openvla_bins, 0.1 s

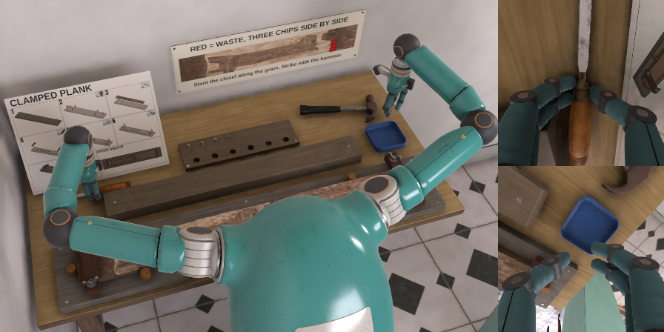R 438 -177 1772, 1 65 76, 58 -63 53, 24, tips 0 -21 146, 12 20 147, -12 20 147. L -465 78 1740, -1 65 76, -18 -75 63, 15, tips 0 17 145, 12 -14 147, -12 -16 147. Base. Camera 1376, 0 -64 -77

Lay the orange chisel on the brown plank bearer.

128 128 128 128 128 128 48 128 128 128 128 128 128 128 128 128 128 128 128 128 128 128 1 128 126 128 128 126 128 128 131 128 128 128 128
